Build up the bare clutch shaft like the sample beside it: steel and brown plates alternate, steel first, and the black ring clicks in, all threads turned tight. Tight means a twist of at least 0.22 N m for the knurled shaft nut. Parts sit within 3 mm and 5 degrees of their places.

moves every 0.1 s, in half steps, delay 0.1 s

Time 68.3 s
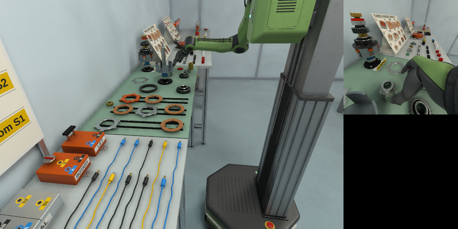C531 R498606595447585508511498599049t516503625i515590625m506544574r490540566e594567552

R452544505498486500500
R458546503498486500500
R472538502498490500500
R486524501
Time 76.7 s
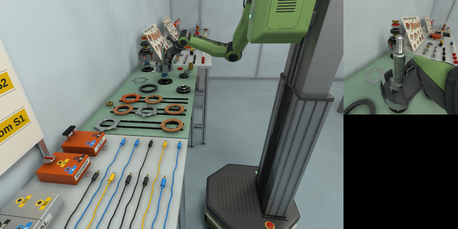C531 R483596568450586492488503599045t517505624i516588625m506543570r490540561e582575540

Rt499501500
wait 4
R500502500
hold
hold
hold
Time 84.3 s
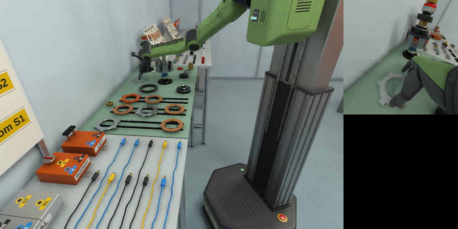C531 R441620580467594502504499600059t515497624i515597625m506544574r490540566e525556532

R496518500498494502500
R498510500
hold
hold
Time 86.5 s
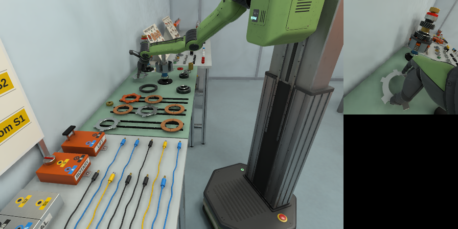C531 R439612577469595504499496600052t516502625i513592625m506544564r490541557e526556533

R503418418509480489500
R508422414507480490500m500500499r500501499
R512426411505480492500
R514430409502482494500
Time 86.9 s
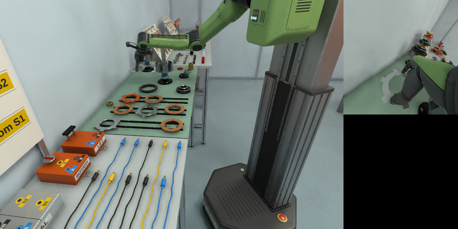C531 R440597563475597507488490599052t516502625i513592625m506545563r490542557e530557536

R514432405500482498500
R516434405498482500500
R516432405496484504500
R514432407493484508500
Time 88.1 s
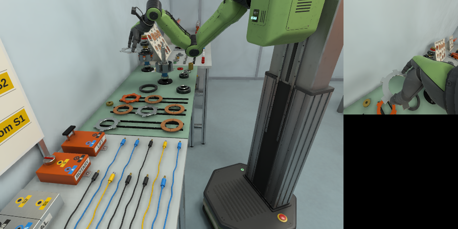C531 R445556510458590486462496592052t516502625i513592625m506545563r490543556e524562523

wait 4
R500500498
hold
R502500498500500500500
hold
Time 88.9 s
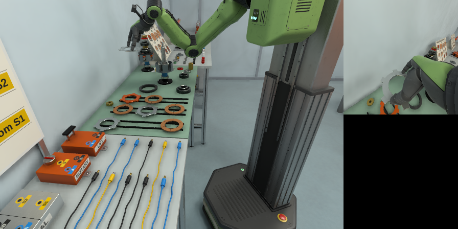C531 R445555509457589485461497592052t516502625i513592625m506545563r490543556e524562522

hold
hold
B500500492
R500498500 B500500477
B500500458
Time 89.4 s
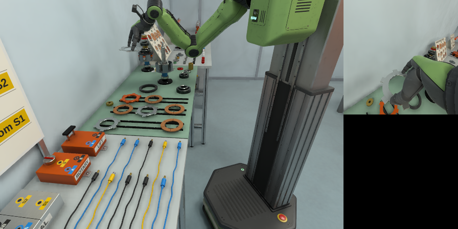C531 R446555511457589485462497593052t516502625i513592625m506545563r490543556e524562523

R502498504 B500500444
B500500434
B500500428
B500500426
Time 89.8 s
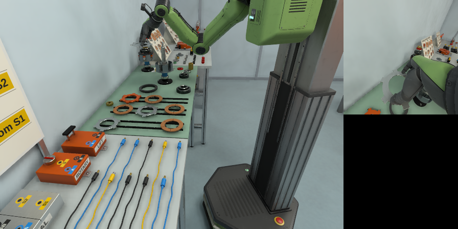C531 R458555536455589493478497597052t516502625i513592625m506545563r490543556e535562534

B500500430
R502498500 B500500439
B500500451
R500498498 B500500466
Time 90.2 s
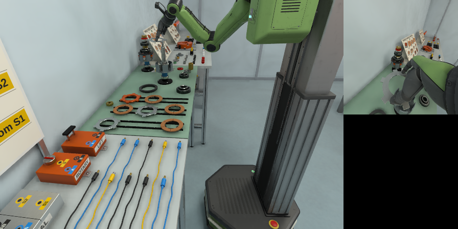C531 R477555562454589502497497600052t516502625i513592625m506545563r490543556e553562545

B500500483
hold
R498500498
hold
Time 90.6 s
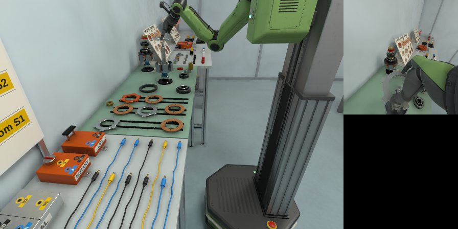C531 R482555567455589504501497600052t516502625i513592625m506545563r490543556e559562548

hold
hold
R502518502498500494500
R502542504497500488500
R502568504
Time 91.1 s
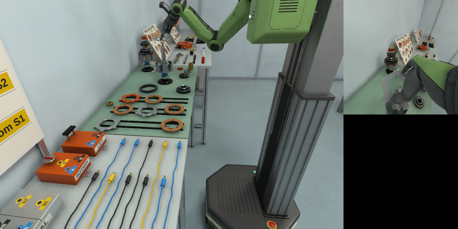C531 R482556567456590503501497600052t516502625i513592625m506545563r490543556e559562548

R504584502498496498500
R504592500500494502500
R502590500500490502500
R500582500500490502500
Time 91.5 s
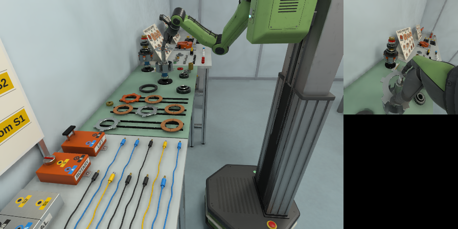C531 R483573568459591501499499600052t516502625i513592625m506545563r490543556e567567546

R500570498500490502500
R500550498500492502500
R502534498500494500500
R500522500500496500500
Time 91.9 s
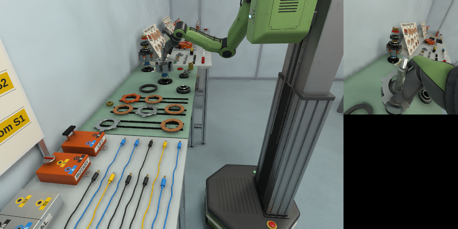C531 R482587568458591498492499600052t516502625i513592625m506545563r490543556e575571544

R500518500500496500500t502544494i505455493
Rt501534497i504466497m500500503r500499502
R500502498500498500500t500512501i502488502m500499506r500499505
Rt499497500i501503501m500499510r500496508
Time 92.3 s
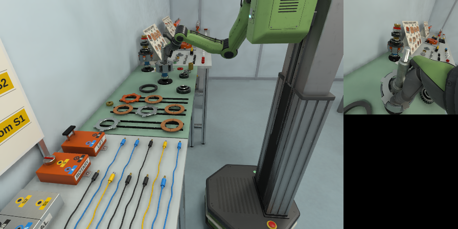C531 R483591568458591497489499599052t516502625i514592625m506545563r490543556e577572544

Rt499494500i500506500m500499509r500498507
Rt499493499i500507499r500499505
Rt500496499i500504499r500501503
hold
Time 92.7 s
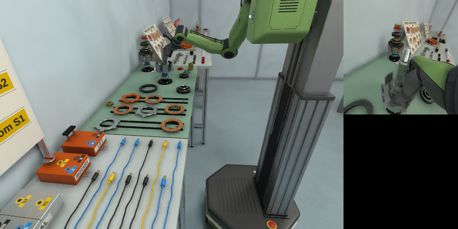C531 R483591567458591497489498599058t515497625i515597626m506543574r490540564e577572543

Ri500499500r500500501
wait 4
R502502502
hold
R502500500500500500500
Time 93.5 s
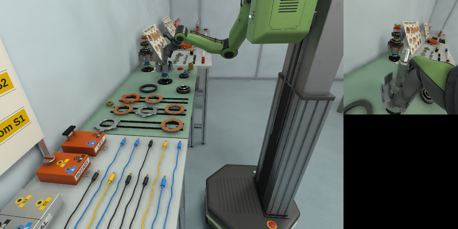C531 R483591568458591497489498599059t515496624i515597625m506543574r490540566e577572544

R500500500
R500500500
R502496500
R512480501502504500500
R524462502502510500500
R544450503502518500500
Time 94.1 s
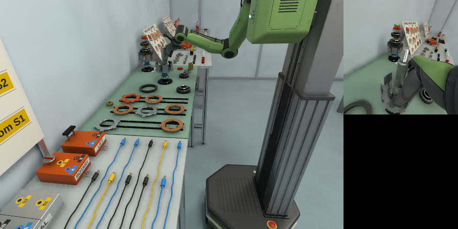C531 R484590568458591498490498599060t515496624i515597625m506543574r490540566e577571544

R558448500504522500500t500501500
R562462474502512502500
R554478445500498502500
R537502420496482502500
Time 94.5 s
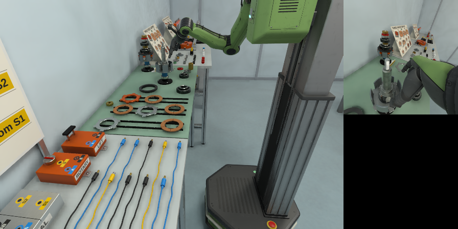C531 R494581567457590504502496600059t515497624i515597625m506543574r490540566e582568549

R520518409494472504500
R502530408492466503500
R490536413492464501500
R479542416492462501500
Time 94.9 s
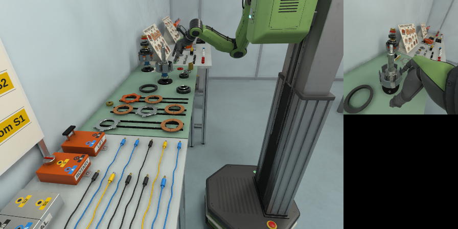C531 R499583550455589494485499599059t515497624i515597625m506543574r490540566e590573544

R471546422494462502500
R463550423496462502500
R457554425498462504500
R451558427500464506500
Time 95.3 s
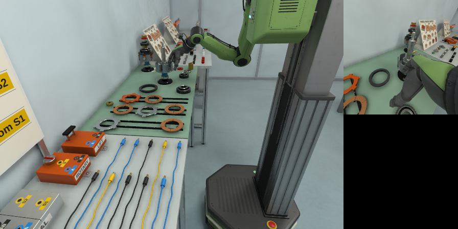C531 R494592533459588479459503591059t515497624i515597625m506543574r490540566e591581529

R447560426500466506500
R443558428502468504500
R444554432502472504500
R453544447502480504500
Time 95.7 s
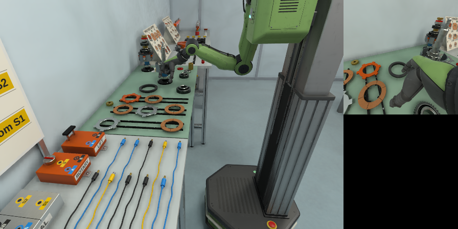C531 R483604518462587469438501578059t515497624i515597625m506543574r490540566e587587513

R468532462500486502500
R483516481
hold
hold
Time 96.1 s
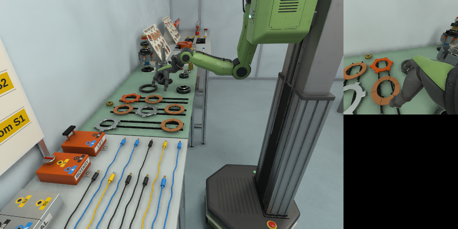C531 R476611510465587466430500571059t515497624i515597625m506543574r490540566e583588504

hold
R487514483500496500500
R472528468500490500500
R466540462500490500500
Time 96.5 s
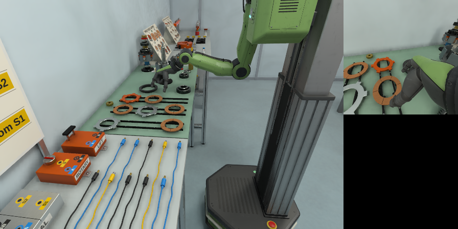C531 R474613508466587465428500570059t515497624i515597625m506543574r490540566e582588503

R468544466498492500500
R480538475498494500500
R489526485
R498514496
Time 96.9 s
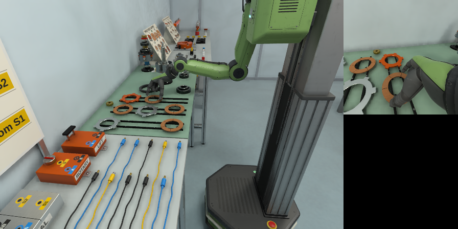C531 R469621501468587462424501566059t515497624i515597625m506543574r490540566e577588497

hold
R500504500500500500500
Ri500499500
hold
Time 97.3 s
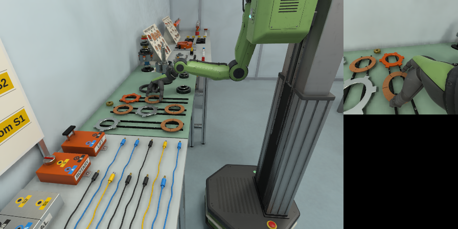C531 R468621501467587462424500565059t515497624i515597625m506543574r490540566e577588497

Rt500506500i500496500
Rt500513500i500488500
Rt500513500i500488500
Rt499508501i500493501
Rt500524500i501477501m500500497r500500498
Rt502540495i503461496r500500497
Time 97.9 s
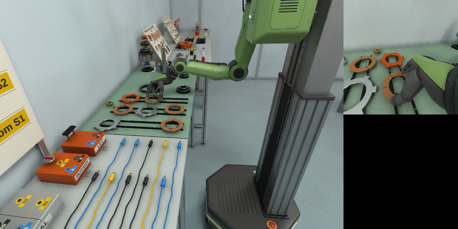C531 R468622501467587462424500565052t516502624i515593625m506543574r490540566e577588497

Rt502546492i503454493m500500497
R500502500m500500497r500500497
Rm500500497r500500497
Rm500500497
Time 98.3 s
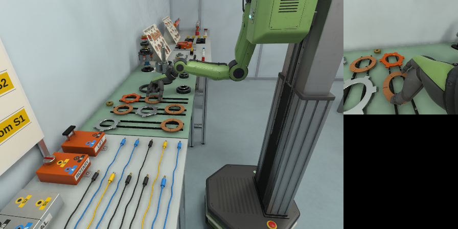C531 R468621501467587462424500565051t515503625i515593626m506543570r490540562e577588497

Rm500500497r500500497
R500500500
R500484500m500500497r500501497
R498462504
R491436515500504502500m500500497r500501498
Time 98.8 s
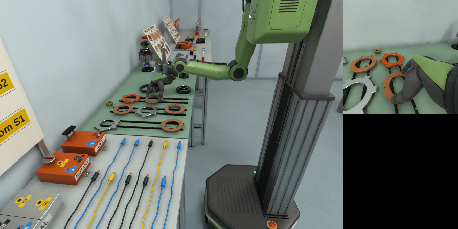C531 R469621501468587462424501565051t515503625i514593626m506543566r490541559e577588497

R484420529498510502500
R479410543498514502500
R481406549498516502500m500501499r500501499
R484404555498518502500
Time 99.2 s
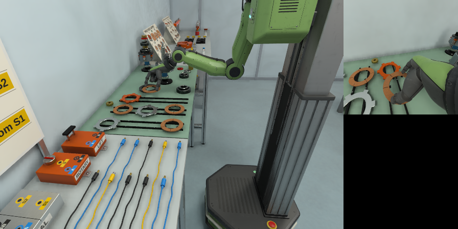C531 R466606506464586463428500570051t515503625i514593626m506543563r490541557e572586501

R488404555498522502500
R492406558496524504500
R498408560498524504500
R504410562498526502500
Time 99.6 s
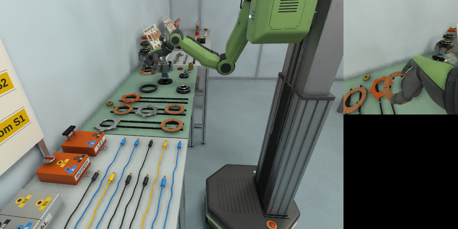C531 R463588516459585466438501578051t515503625i514593626m506544563r490542556e563583511

R508410565498528502500
R516414567498530504500
R522418570498532504500
R529426574498536502500
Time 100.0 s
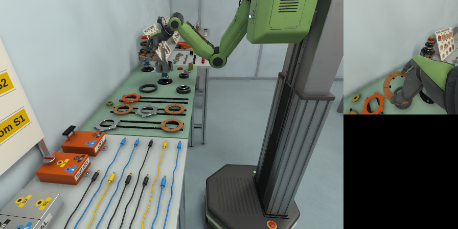C531 R464568531450583475456501590051t515503625i514593626m506544563r490542556e556577523

R535434578498536500500
R541450583500538498500
R544466587502538494500
R548486589505536490500
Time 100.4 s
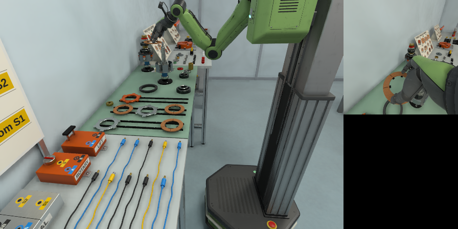C531 R471554547444582487481502598051t515503625i514593626m506544563r490542556e554569536

R547504585505532488500
R540514569505524488500
R529512550505516490500
R516506527502508494500
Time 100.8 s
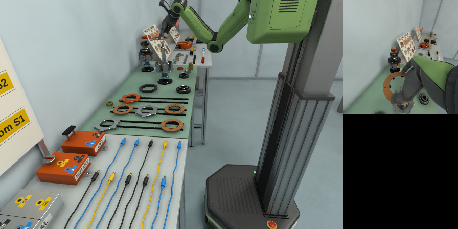C531 R480554564449586502503500600051t515503625i514593626m506544563r490542556e558563547

R507502510502504498500
hold
hold
R500518498500498498500
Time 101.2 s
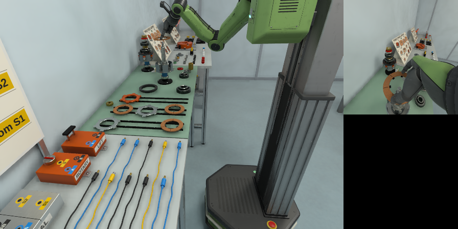C531 R482555568451587505507498600051t515503625i514593626m506544563r490542556e560562549

R500542496498496496500
R500568496498494498500
R500584498500492500500
R500596498500490502500
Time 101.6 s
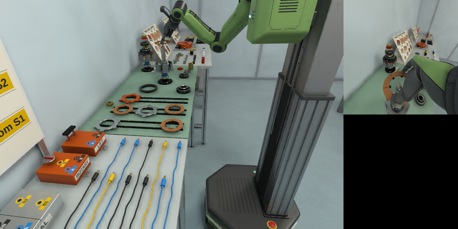C531 R482563568453588503505499600051t515503625i514593626m506544563r490542556e564565548

R502594498500490504500
R502584498498490504500
R500570500498492502500
R500552500498494502500
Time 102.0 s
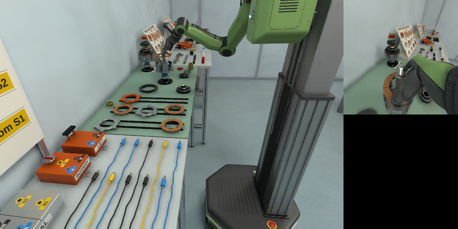C531 R483581567451587500498499600051t515503625i514593626m506544563r490542556e575570546

R500536500500494502500
R500524500
R500518500500496500500t503545492i505455493m500501500r500501500
R500510498t501533497i503466498m500500502r500500502
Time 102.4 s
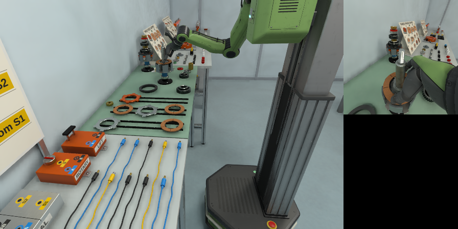C531 R483590567450587497494500600051t515503625i514593626m506544563r490542556e580572545

Rt500511501i501487502m500499507r500499505
Rt500495500i499503500m500500508r500496508
Rt501493499i500505499m500500506r500497507
Rt501493499i500507499m500500506r500499505
